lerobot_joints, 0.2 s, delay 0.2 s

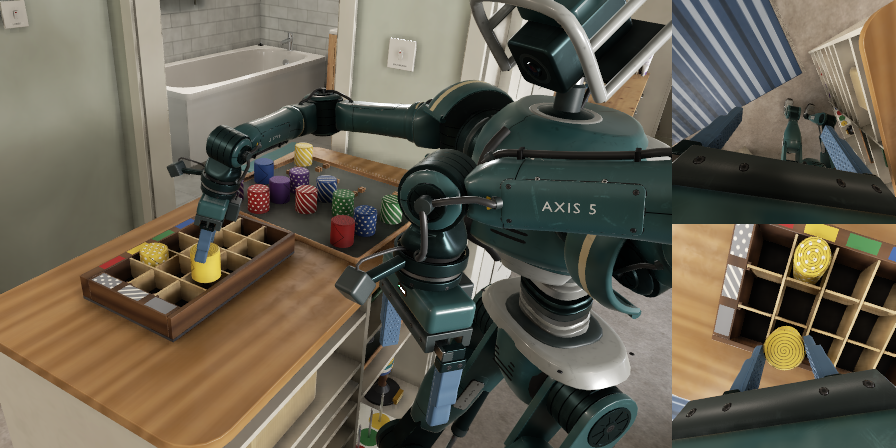R joints 80 52 -81 97 -109 85 63, 531 -280 116, 24 -7 -97, -31 -95 0, 54. L joints -28 128 38 119 121 -78 48, 370 259 252, 0 0 -100, 0 -100 0, 110. Torso joints 428. Base. Camera 609 661 659, -30 -84 -46, -95 31 6
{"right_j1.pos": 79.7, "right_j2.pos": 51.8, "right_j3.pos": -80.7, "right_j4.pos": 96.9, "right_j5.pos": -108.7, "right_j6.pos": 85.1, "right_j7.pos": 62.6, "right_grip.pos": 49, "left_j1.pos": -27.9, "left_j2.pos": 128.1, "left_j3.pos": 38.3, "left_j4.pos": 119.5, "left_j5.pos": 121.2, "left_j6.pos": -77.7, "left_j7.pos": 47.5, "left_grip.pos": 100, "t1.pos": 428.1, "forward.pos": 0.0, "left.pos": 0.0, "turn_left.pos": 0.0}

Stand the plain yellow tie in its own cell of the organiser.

{"right_j1.pos": 75.5, "right_j2.pos": 51.1, "right_j3.pos": -82.3, "right_j4.pos": 95.5, "right_j5.pos": -112.0, "right_j6.pos": 80.4, "right_j7.pos": 63.2, "right_grip.pos": 44, "left_j1.pos": -27.9, "left_j2.pos": 128.1, "left_j3.pos": 38.3, "left_j4.pos": 119.5, "left_j5.pos": 121.2, "left_j6.pos": -77.7, "left_j7.pos": 47.5, "left_grip.pos": 100, "t1.pos": 428.2, "forward.pos": 0.0, "left.pos": 0.1, "turn_left.pos": 0.0}
